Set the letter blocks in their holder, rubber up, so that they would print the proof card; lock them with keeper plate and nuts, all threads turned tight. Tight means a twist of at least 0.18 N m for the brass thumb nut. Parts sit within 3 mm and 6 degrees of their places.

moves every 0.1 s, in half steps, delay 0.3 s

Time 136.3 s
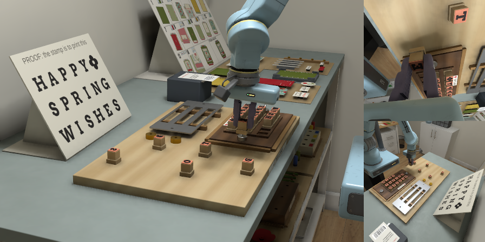C518 R536596535497600506406495535019e585477535

R545512582507500502500
R536522566504500501500
R521532541504500501500
R508536518
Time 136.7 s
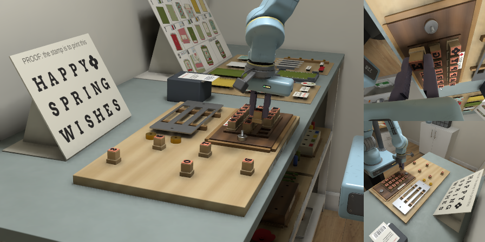C518 R547596555495599510407492535019e590475542

R501524504
hold
R500500500
hold
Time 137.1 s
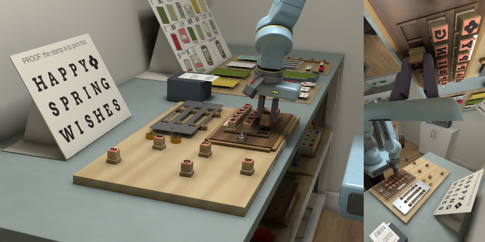C518 R551603563495599512407491535019e585478545

hold
hold
R500506500
R498512501
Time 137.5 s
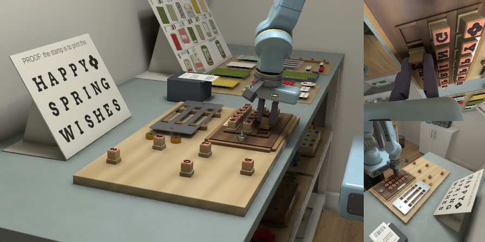C518 R551603563495599512407491535019e585478545

R499510498499500498500
R502506495497500497500
R501508497489500493500
R499512504480500490500
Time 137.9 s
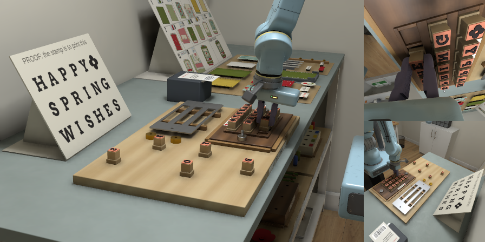C518 R551605563495599512407491535019e583479545

R499510504480500492510
R501504502489500498508
hold
R500500500500500500500
